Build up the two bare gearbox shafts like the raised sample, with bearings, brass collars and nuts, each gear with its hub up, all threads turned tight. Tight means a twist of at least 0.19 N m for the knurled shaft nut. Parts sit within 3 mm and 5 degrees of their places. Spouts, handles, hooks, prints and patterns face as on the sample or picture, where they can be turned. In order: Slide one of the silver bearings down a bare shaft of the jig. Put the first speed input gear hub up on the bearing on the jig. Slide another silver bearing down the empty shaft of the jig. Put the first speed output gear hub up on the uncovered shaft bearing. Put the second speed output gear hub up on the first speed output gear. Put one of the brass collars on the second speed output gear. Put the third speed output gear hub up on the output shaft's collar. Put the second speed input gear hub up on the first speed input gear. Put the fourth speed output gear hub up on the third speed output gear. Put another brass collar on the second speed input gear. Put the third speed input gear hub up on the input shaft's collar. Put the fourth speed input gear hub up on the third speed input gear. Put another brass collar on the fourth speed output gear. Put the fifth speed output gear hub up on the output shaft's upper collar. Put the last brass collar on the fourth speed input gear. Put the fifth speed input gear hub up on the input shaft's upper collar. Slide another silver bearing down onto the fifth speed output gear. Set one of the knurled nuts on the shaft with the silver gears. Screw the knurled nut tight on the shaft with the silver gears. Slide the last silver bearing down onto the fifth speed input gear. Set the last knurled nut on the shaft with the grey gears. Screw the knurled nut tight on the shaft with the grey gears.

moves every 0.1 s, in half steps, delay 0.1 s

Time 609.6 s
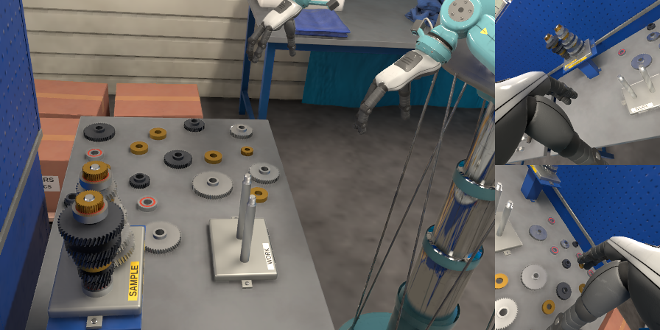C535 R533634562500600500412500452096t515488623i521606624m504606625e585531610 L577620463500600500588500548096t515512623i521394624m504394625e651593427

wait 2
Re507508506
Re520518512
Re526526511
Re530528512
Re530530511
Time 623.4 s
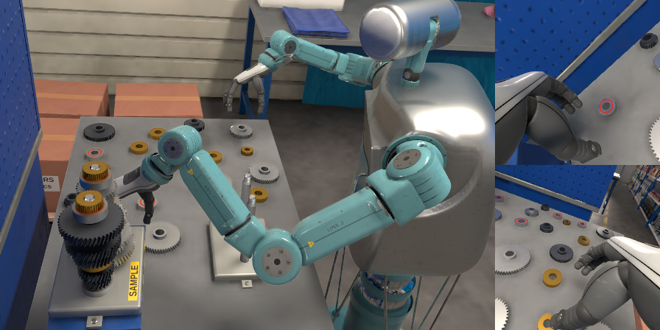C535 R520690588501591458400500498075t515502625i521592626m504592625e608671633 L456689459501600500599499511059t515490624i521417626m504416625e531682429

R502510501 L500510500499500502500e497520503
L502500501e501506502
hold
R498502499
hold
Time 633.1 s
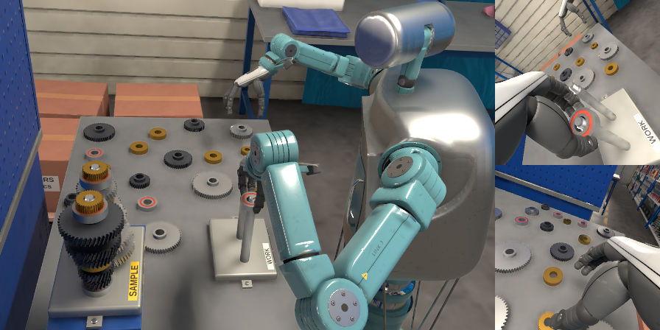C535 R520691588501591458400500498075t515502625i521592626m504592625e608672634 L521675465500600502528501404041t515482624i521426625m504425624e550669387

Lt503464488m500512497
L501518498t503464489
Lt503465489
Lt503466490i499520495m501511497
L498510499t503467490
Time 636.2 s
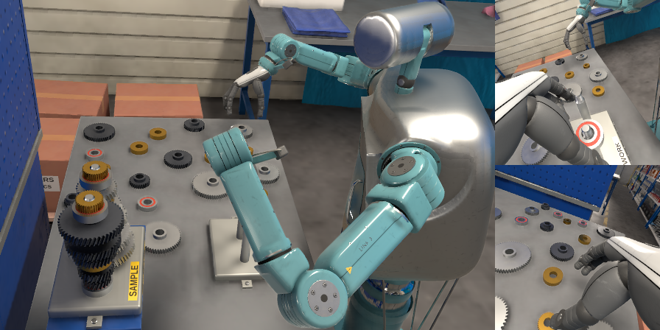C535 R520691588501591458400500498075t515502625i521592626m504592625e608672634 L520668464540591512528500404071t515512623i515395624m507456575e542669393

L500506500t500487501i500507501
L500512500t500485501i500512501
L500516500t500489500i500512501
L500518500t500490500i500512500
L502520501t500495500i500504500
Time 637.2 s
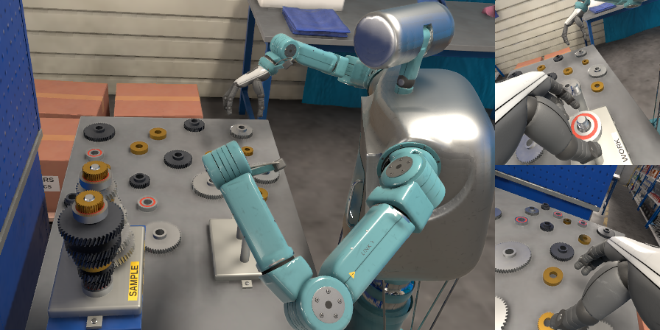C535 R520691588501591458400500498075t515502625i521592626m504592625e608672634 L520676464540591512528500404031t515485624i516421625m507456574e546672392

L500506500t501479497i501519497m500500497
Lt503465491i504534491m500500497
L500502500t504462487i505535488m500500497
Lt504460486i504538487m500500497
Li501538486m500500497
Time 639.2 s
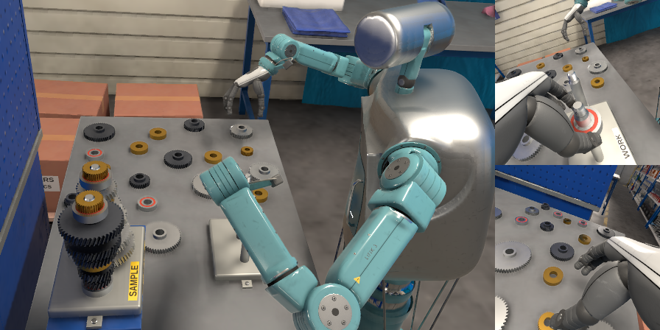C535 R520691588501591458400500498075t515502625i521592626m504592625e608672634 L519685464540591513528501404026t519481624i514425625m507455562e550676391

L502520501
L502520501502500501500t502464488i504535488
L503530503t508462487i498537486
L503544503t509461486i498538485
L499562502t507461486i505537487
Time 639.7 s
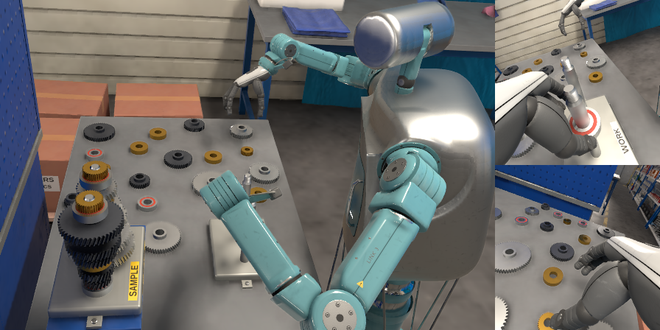C535 R520691588501591458400500498075t515502625i521592626m504592625e608672634 L520691464540591514528502404026t517481624i514425625m507455562e553679390

L500578500t504463488i506534489
L501582502
L503576503t506461486i499537486
L503556503
L503538503
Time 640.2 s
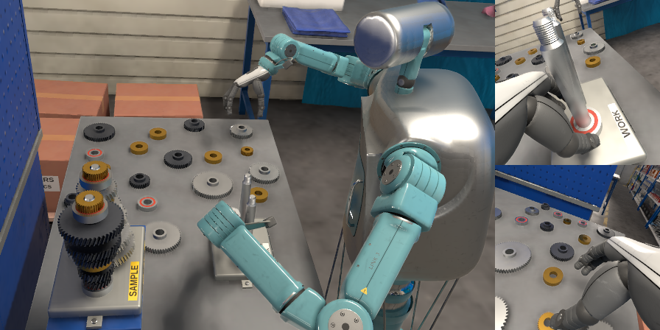C535 R520691588501591458400500498075t515502625i521592626m504592625e608672634 L519710464540591514528502404026t518481624i521425626m507455562e558684390

L505520504t508461485i498538485
hold
hold
Lt502461486i506535488
Lt499469491i504527492
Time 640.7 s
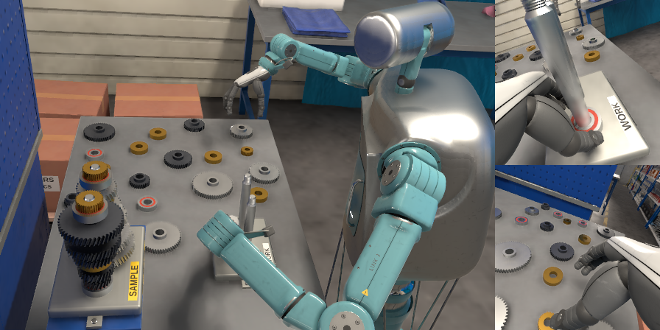C535 R520691588501591458400500498075t515502625i521592626m504592625e608672634 L519712464540591514528503404025t526481624i514426625m507455562e559685390

L506504502t499488498i502511498
L506502502t499501500i500500501
L504500501t499502500i500499500
L503496503t500502500i500499500
L501480502498502499500t500502500i500499500
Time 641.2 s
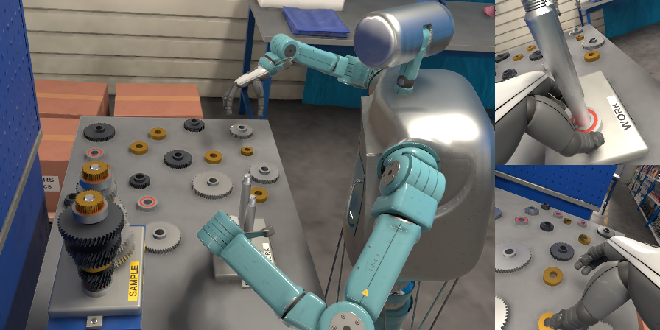C535 R520691588501591458400500498075t515502625i521592626m504592625e608672634 L520712464540591514528502404029t525483624i513423625m507455562e559685390

L499462502496500499500t491499500i502501500m500501511
L499466502496500499500t491494500i502506500
L499482502t493490499i502509499m500501506
Lt497499500i500501500m500500504
L500500500t499497500i500503500
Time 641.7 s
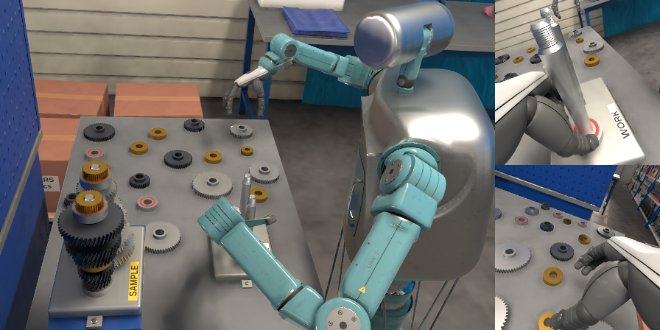C535 R520691588501591458400500498075t515502625i521592626m504592625e608672634 L520706465541591512528500404019t516477624i516429625m507457572e556683390

L500504500
hold
L500504500t500499500i500501500
L500504500t500495499i500504499m500500498
L500508500t500501500i500499500m499500500
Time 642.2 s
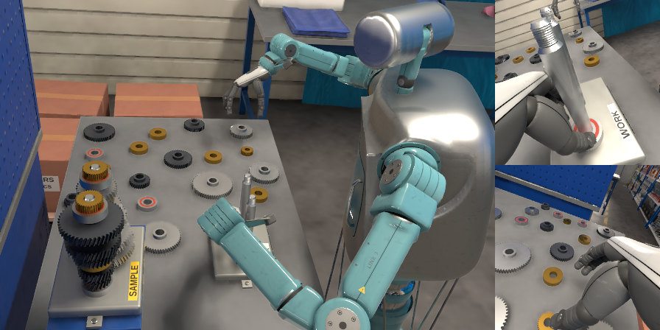C535 R520691588501591458400500498075t515502625i521592626m504592625e608672634 L520707465541591512528500404018t515476624i515430625m507457574e556683391

L500510500t500498500i500502500m499500500
L500514500t500501501i500498501
L500516500t500499500
L500522500t499495499i500504499m500500499
L500528500t499490498i501508498m501500497
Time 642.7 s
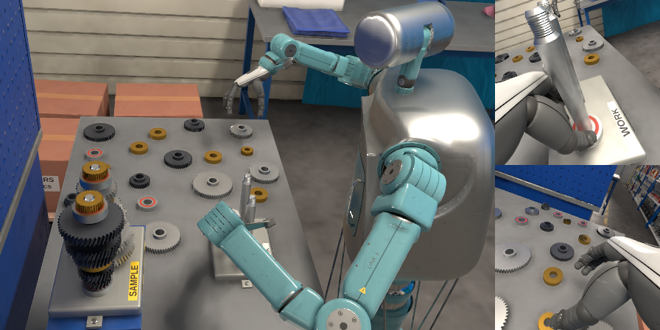C535 R520691588501591458400500498075t515502625i521592626m504592625e608672634 L519709465540591512528501404016t518475624i516432625m506457574e557684391

L502534499
L502536499m500500497
L504538499m500500497
L504538501i499502500m500500497
L504540499
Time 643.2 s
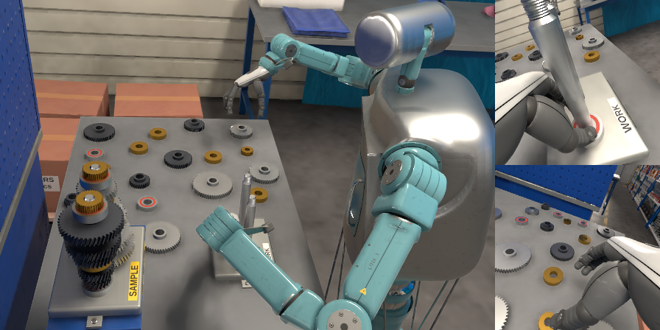C535 R520691588501591458400500498075t515502625i521592626m504592625e608672634 L519712464540591512528501404009t520471623i517438623m507457569e558685391

L504540499m500500497
Li500500501m500500497
Lt494495499m500500497
Lm500500497
Lm500499498
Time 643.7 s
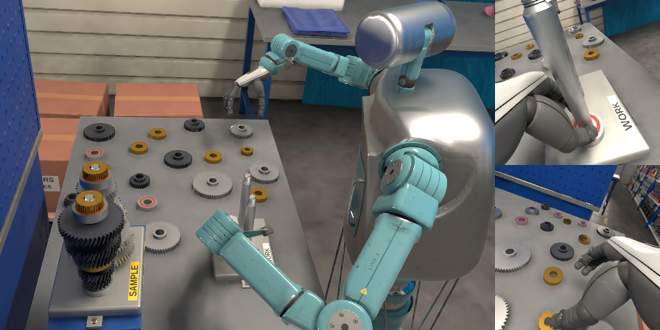C535 R520691588501591458400500498075t515502625i521592626m504592625e608672634 L519713465540591513528501404008t522471623i517439623m507457564e558685391

hold
L504526499
L504516499t495495500i499500501
L504506499t499498500
L504496499498498499500t501501500i500500499
L501492498498490499500t502502500i501499500
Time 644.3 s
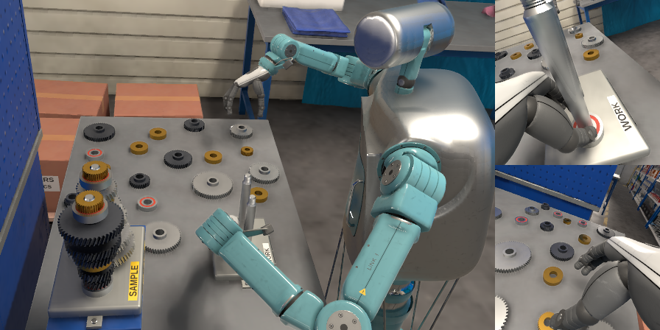C535 R520691588501591458400500498075t515502625i521592626m504592625e608672634 L519712464541591512528500404010t520471623i516438623m507456563e558685391

L495490496500480500500t502502500i501499500
L485484496500472500500t501503500i501498500
L475476493500466500500t500503500i500498500
L465468492500464500500t499503500i500497500m500500501
L458460493500464500500t499501500i499499500
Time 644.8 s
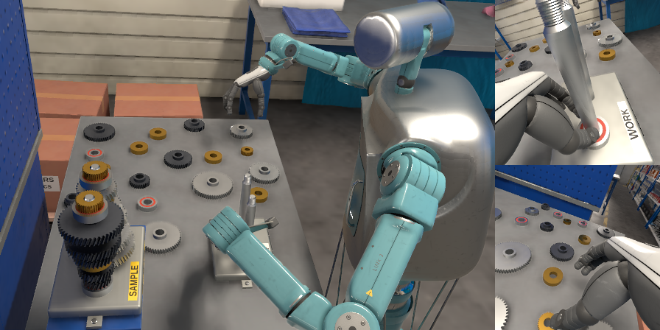C535 R520691588501591458400500498075t515502625i521592626m504592625e608672634 L514707463537591522552500414015t522475623i517435623m507456563e560682387

L454458493500462500500t497507501i499491502m500501505
L454458493502462501500t496508501i499489502m500500506
L454460493502464501500t495507501i499490502m500500506
L452460495499464502500t496504500i499494500m500500506
L452460495500464500500i499497500
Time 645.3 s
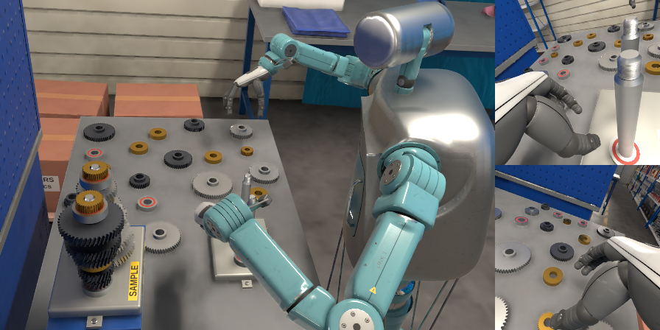C535 R520691588501591458400500498075t515502625i521592626m504592625e608672634 L503697462528590532575500434028t517483624i516424626m507456570e558678386

L452460495500464500500
L452462495500462500500t499501500
L451464497500462500500
L451464497500464500500m500500501
L449464496499464502500
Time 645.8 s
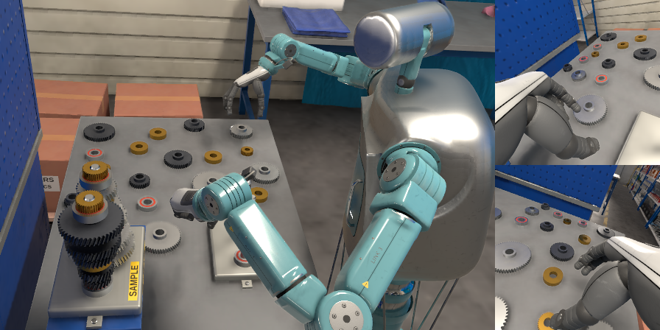C535 R520691588501591458400500498075t515502625i521592626m504592625e608672634 L489686461516590540593500463031t515485624i515422625m507456574e551675389

L449464496499464502500
L449466496500464500500
L447468496500464500500
L447468498500462500500
L447468498500462500500
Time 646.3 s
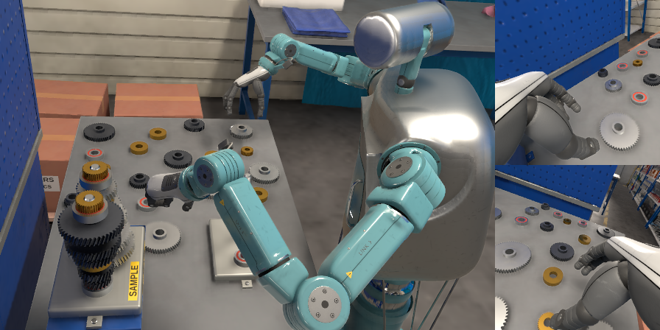C535 R520691588501591458400500498075t515502625i521592626m504592625e608672634 L473676460501590543600500500031t515485624i515422625m507456574e541672396

L447470498499464502500
L447472498498464501500
L447472498498464499500
L444472499500464500500
L444474499500464500500
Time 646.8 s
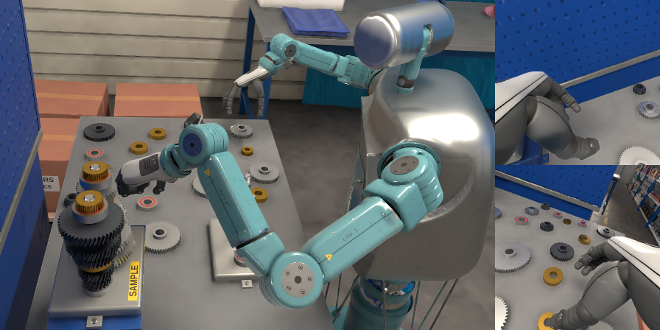C535 R520691588501591458400500498075t515502625i521592626m504592625e608672634 L460669460488591540596499529031t515485624i515422625m507456574e531667407

L444474499499462502500
L444474499499462502500
L444476499499464502500
L449476498500464500500
L457478498500468500500
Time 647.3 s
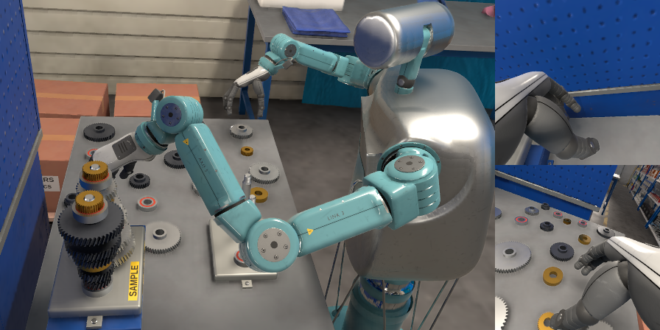C535 R520691588501591458400500498075t515502625i521592626m504592625e608672634 L444662459475591534580500560031t515485624i515422625m507456574e522659420

L469482500499472502500
L484490500499484502500
hold
L498500499
L500500500500500500500
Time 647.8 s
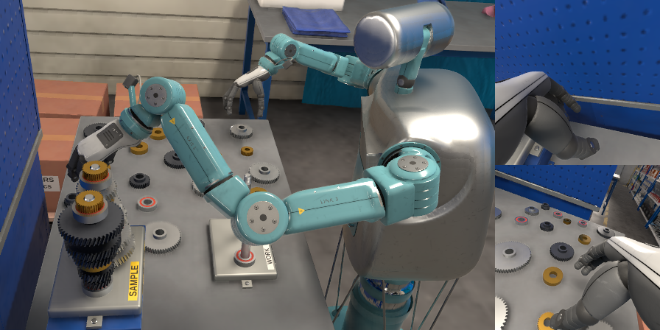C535 R520691588501591458400500498075t515502625i521592626m504592625e608672634 L438659459470590530570500572031t515485624i515422625m507456574e520656426

L498500499
L487500494
L475502487
L465502478498500499500
L459500474
L472500482
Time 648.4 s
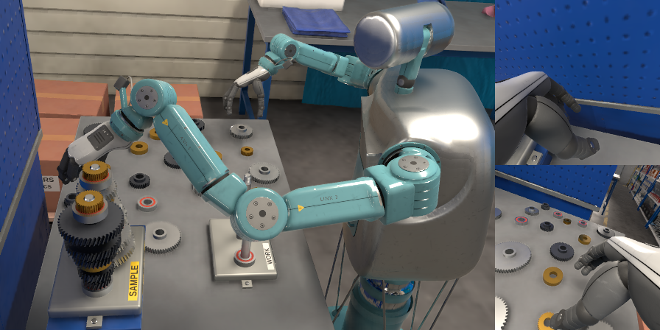C535 R520691588501591458400500498075t515502625i521592626m504592625e608672634 L432659455470591529569500572031t515485624i515422625m507456574e519652428

hold
hold
hold
hold
B501495500
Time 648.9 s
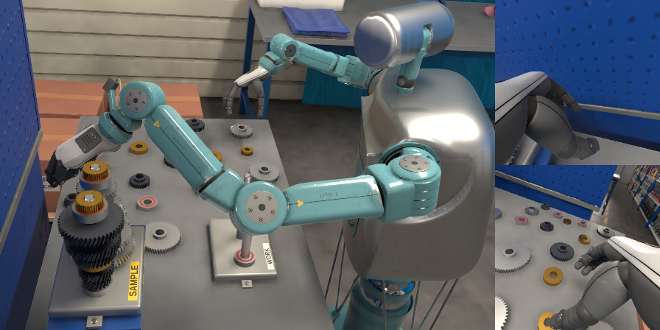C535 R520691588501591458400500498075t515502625i521592626m504592625e608672634 L430659454470591529569500572031t515485624i515422625m507456574e519652428

B503487500
B506476500
B509466500
B512458500
B513451500
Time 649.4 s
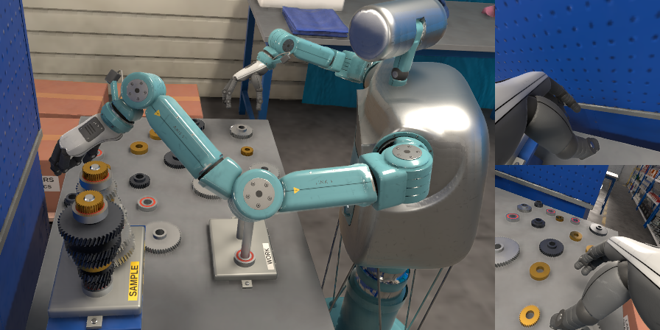C535 R518691603501591458400500498075t515502625i521592626m504592625e606672649 L429659468470591529569500572031t515485624i515422625m507456574e518652443

B514444500
L499498502 B516440500
B517437500
B517437500
B516437500
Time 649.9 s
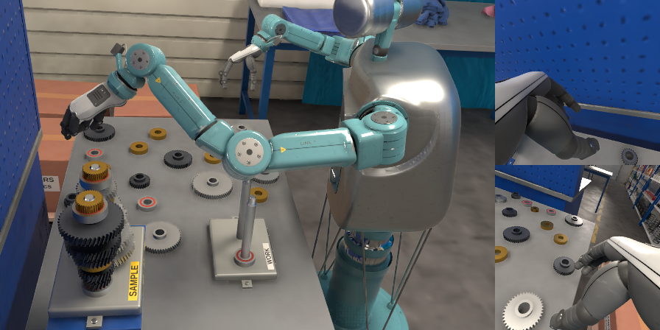C535 R514691641501591458400500498075t515502625i521592626m504592625e603672683 L424659507470591529569500572031t515485624i515422625m507456574e514652478

B515440500
B515444500
B514449499
B511456500
B509464500
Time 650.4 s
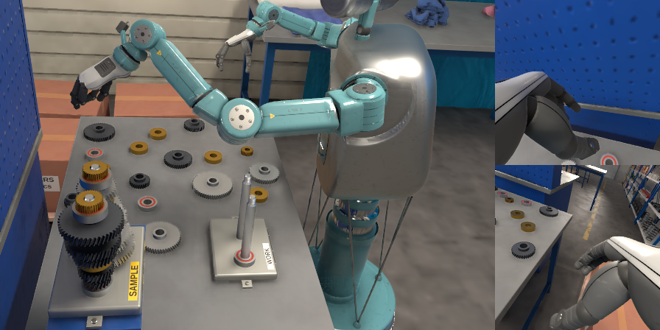C535 R512691669501590457400500498075t515502625i521592626m504592625e600672714 L422659534470591529570500572031t515485624i515422625m507456574e511652509

B507473500
B505483500
B502493500
hold
hold
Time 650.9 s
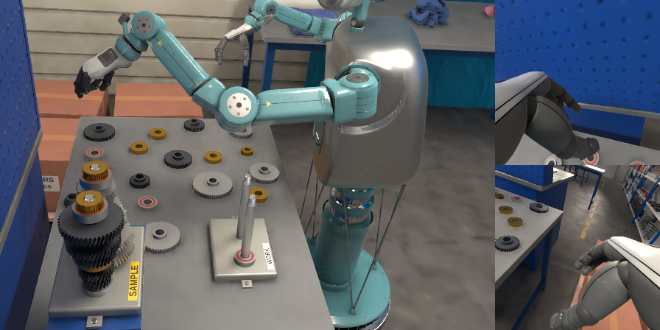C535 R511691677501591457400500498075t515502625i521592626m504592625e599672723 L421659543470591529569500572031t515485624i515422625m507456574e510652517

hold
hold
hold
hold
L498512493
L496526484
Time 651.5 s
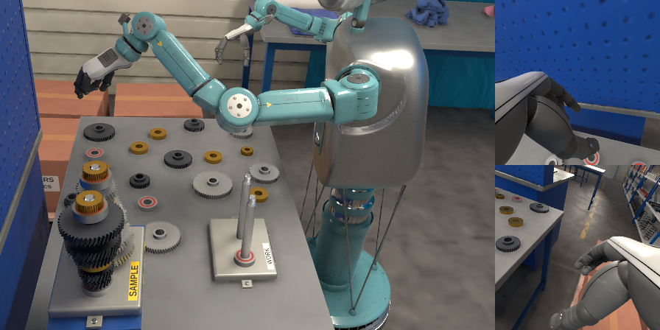C535 R511691677501591458400500498075t515502625i521592626m504592625e599672722 L421660542470591529570500572031t515485624i515422625m507456574e510652517

L493544473
L489560464
L488574453
L487582449
L486584446
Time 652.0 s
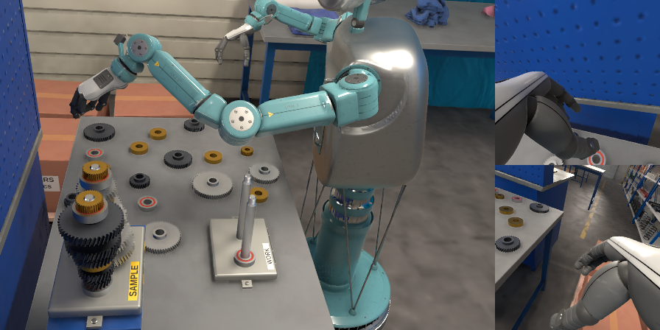C535 R511691677501591458400500498075t515502625i521592626m504592625e599672722 L419674533470591529570500572031t515485624i515422625m507456574e513661511

L486586446
L486586446
L485586448
L485588448
L487586451
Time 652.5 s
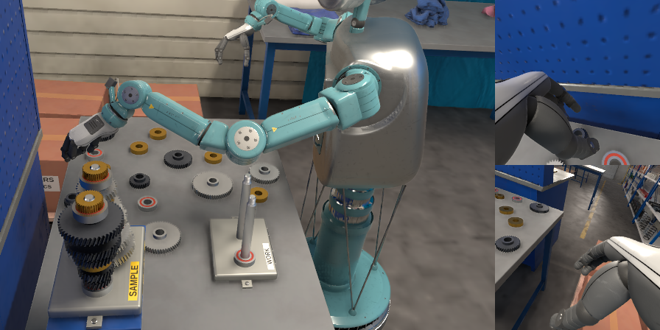C535 R511691677501591458400500498075t515502625i521592626m504592625e599672722 L415697519470591529570500572031t515485624i515422625m507456574e517669507

L490580460
L494568471
L495550482
L496534491
L499518498
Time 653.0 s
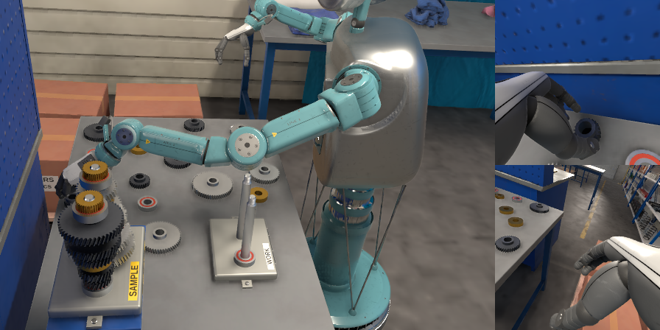C535 R511691677501591458400500498075t515502625i521592626m504592625e599672722 L412715511470591529570500572031t515485624i515422625m507456574e517672509

hold
hold
L500512500502498501500
L500524500t500497500i500503500
L500524500t500491500i500508500
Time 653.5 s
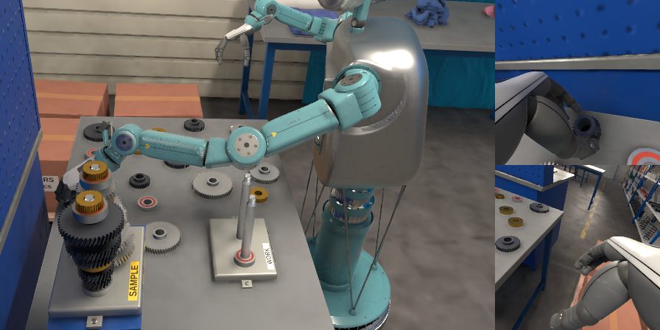C535 R511691677501591458400500498075t515502625i521592626m504592625e599672722 L412718511469590530569500572031t515485624i515422625m507456574e518673510

L500512500t500496500i500503500
L500504500t501484497i502515497m500500498
Lt502472492i504528491m500500497
Lt503462486i505537485m500500497
Lm500500497
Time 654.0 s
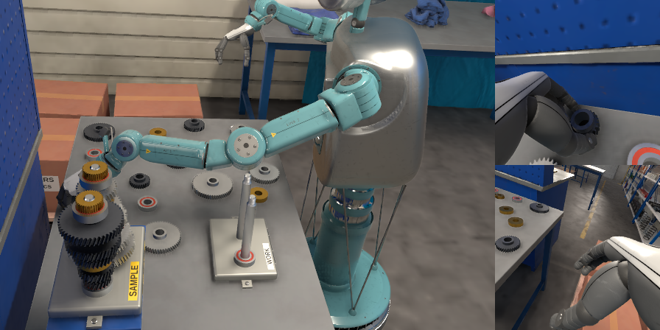C535 R511691677501591458400500498075t515502625i521592626m504592625e599672722 L412720510469590530569500572020t515478624i516429625m507456572e517674511

Lt504462485i504537484m500500497
Lm500500497
L501492504500504500500m500500497
L503482511500508500500e505496483
L509470525499512502500t507463485m500500497
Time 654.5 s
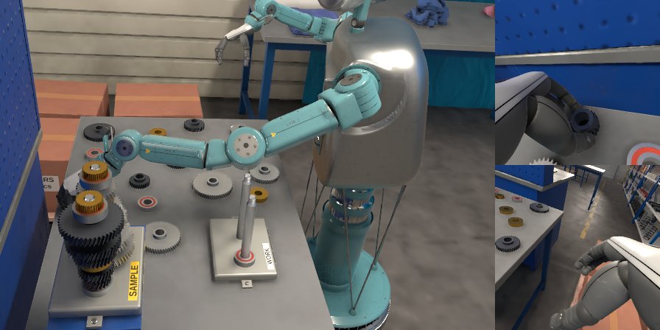C535 R511691677501591458400500498075t515502625i521592626m504592625e599672722 L412719511470590530570499571019t513477624i518429625m507456568e518673509

L515460542499514502500
L522452564500514500500m500500497
L527446580501514498500
L529446589501514498500
L530448592500514500500t506463485m500499499
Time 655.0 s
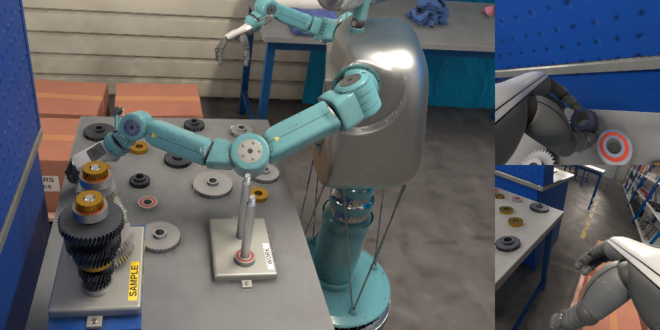C535 R511691677501591458400500498075t515502625i521592626m504592625e599672723 L419706529474591534579500561019t515477624i518429625m507456564e520675506

L530450594500516500500
L530452594500516500500e492492514
L530452594502514501500
L532454592502514499500
L532454592501514498500
